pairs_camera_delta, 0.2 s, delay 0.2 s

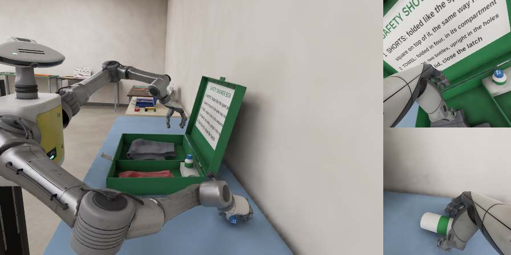R 153 322 865, -13 63 77, 99 5 12, 66, tips 12 10 133, 25 92 135, 6 92 135, -12 92 131. L -90 -9 1273, -8 96 26, -93 2 -36, 59, tips 12 -13 134, 25 -88 135, 7 -89 135, -11 -89 131. Base. Camera 557, 8 -96 -26

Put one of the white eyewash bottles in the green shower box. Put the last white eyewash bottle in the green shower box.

R: position x=+0 y=+5 z=+2 grip=-1 thumb thumb_x=+0 thumb_y=+1 thumb_z=+0 index index_x=+0 index_y=-1 index_z=+0 middle middle_x=+0 middle_y=-1 middle_z=+0 ring ring_x=+0 ring_y=-1 ring_z=+0 | L: position x=+0 y=+0 z=+0 grip=-1 thumb thumb_x=+0 thumb_y=+0 thumb_z=+0 index index_x=+0 index_y=+1 index_z=+0 middle middle_x=+0 middle_y=+0 middle_z=+0 ring ring_x=+0 ring_y=+0 ring_z=+0 | base forward=+0 left=+0 turn_left=+0.0
